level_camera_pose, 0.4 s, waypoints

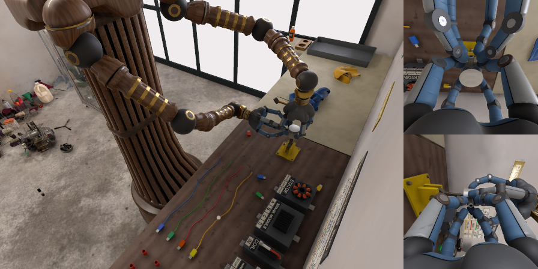R 331 867 863, 80 0 -60, -39 -76 -52, 26, tips 0 -23 179, 26 0 178, 0 23 179, -23 0 179. L 374 859 832, 0 100 0, -17 0 99, 46, tips 0 33 178, 32 0 178, 0 -33 178, -34 0 178. Base. Camera 1016, -6 71 70, 100 8 0
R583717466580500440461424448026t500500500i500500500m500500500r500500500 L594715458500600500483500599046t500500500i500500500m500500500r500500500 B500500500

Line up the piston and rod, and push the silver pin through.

R582717467580500439475409467026t500501500i509498505m500499500r499500500 L593715458500600499482501598032t500486493i483502492m500518492r518501492
